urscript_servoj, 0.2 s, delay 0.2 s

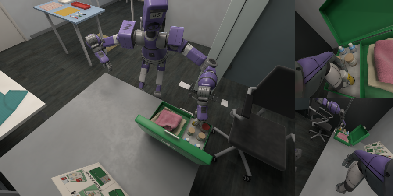R joints 18 64 45 133 103 -92 -20, 339 -303 944, 0 0 -100, 59 81 0, 59, tips 15 10 124, 23 83 125, 6 84 125, -10 41 66. L joints 80 66 -45 88 55 -62 32, 595 430 819, 0 0 -100, -98 -22 0, 21, tips 15 -27 124, 24 -62 125, 6 -63 125, -10 -43 56. Torso joints 321. Base. Camera 1101 185 1648, -60 -12 -79, -22 98 1
servoj([0.3070, 1.1204, 0.7898, 2.3223, 1.8045, -1.6038, -0.3475]) # right
rq_move(98) # right
set_thumb([0.015, 0.010, 0.124]) # right
set_index([0.023, 0.083, 0.125]) # right
set_middle([0.006, 0.084, 0.125]) # right
set_ring([-0.010, 0.041, 0.066]) # right
servoj([1.4048, 1.1471, -0.7771, 1.5367, 0.9625, -1.0854, 0.5527]) # left
rq_move(200) # left
set_thumb([0.015, -0.027, 0.124]) # left
set_index([0.024, -0.062, 0.125]) # left
set_middle([0.006, -0.063, 0.125]) # left
set_ring([-0.010, -0.043, 0.056]) # left
set_torso([0.321])
set_base([0.000, 0.000, 0.0000])

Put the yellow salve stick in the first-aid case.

rq_move(97) # right
set_thumb([0.015, 0.009, 0.124]) # right
set_middle([0.007, 0.084, 0.125]) # right
servoj([1.3658, 1.1325, -0.7851, 1.5205, 0.9339, -1.0387, 0.5674]) # left
rq_move(240) # left
set_thumb([0.015, -0.039, 0.121]) # left
set_index([0.023, -0.057, 0.124]) # left
set_middle([0.006, -0.057, 0.122]) # left
set_base([0.000, 0.000, 0.0001])
